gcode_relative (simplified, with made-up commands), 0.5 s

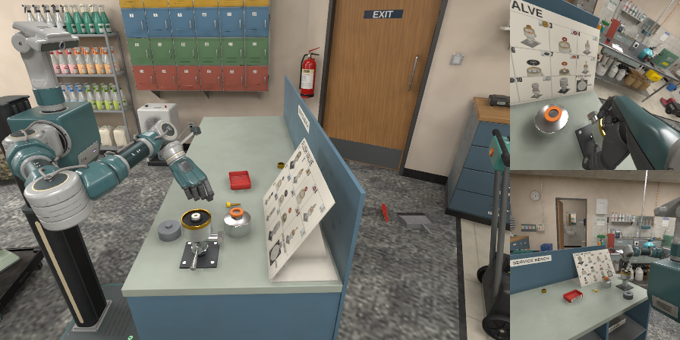R 536 -164 166, 15 12 -98, 68 -74 1, 27, tips 16 17 107, 16 76 108, 6 43 74, -10 40 66, -21 39 60. Base. Camera 701 -906 648, -1 89 -46, 100 0 -1

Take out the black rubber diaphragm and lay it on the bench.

G91 G1 X-9.4 Y-62.9 Z2.0 A-6.0 B6.9 C6.7 S26.5
